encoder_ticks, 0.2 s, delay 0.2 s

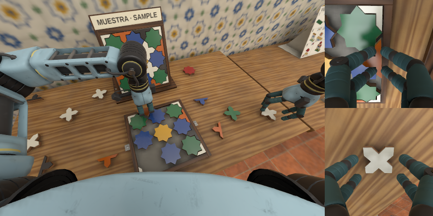R joints 105 99 -98 110 -90 96 -44, 362 -479 41, 0 0 -100, -56 -83 0, 63, tips 19 -40 131, 19 39 131, -19 39 131, -19 -39 131. L joints 98 35 -90 121 -83 91 105, 362 70 55, 1 0 -100, 94 34 1, 5, tips 19 10 130, 19 -12 130, -19 -10 130, -19 11 130. Torso joints 569. Base. Head 0 57. Camera 122 -2 436, 54 0 -84, 0 -100 0
3237,3171,927,3303,1021,3140,1547,63,19,-40,131,19,39,131,-19,39,131,-19,-39,131,3157,2451,1025,3424,1105,3080,3245,5,19,10,130,19,-12,130,-19,-10,130,-19,11,130,569,0,0,2048,2047,2700

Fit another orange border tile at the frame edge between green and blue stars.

3237,3169,928,3305,1022,3140,1551,63,19,-39,131,19,39,131,-19,39,131,-19,-39,131,3157,2456,1025,3427,1104,3079,3243,0,19,2,127,19,0,125,-19,1,125,-19,0,125,569,0,0,2048,2045,2700
